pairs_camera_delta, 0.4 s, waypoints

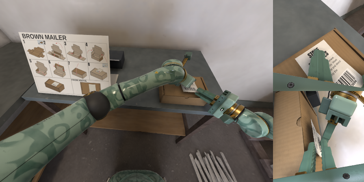R 292 5 479, -62 -54 56, 1 -72 -69, 12. L 263 -64 537, 64 2 77, 58 63 -51, 0. Base. Head 0 52. Camera 466, 0 -62 -78

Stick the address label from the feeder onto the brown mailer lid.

R: position x=+69 y=+8 z=-23 rotation rx=+0.0 ry=-0.3 rz=+0.3 grip=+38 | L: position x=-3 y=+2 z=-17 rotation rx=-0.5 ry=-0.8 rz=+0.4 grip=+1 | base forward=+0 left=+0 turn_left=+0.0 | head pan=-0.1 tilt=+0.0
